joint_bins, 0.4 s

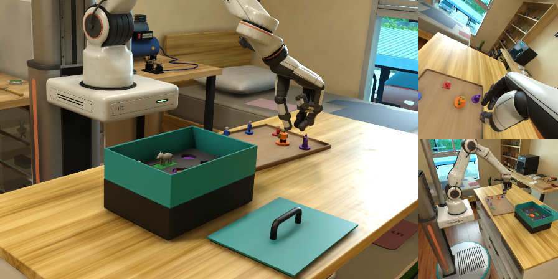R joints -7 24 111 -109 -43 89, 606 197 941, 2 3 -100, 47 88 4, 13, tips 21 49 177, 34 83 178, 9 84 178, -14 57 94, -30 56 85. Torso joints 559. Base. Camera 1323 -973 1314, -62 72 -31, 74 67 6

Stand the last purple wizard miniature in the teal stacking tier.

129 128 128 128 127 128 26 128 128 128 128 128 128 128 128 128 128 128 128 128 128 128 128 127 173 128
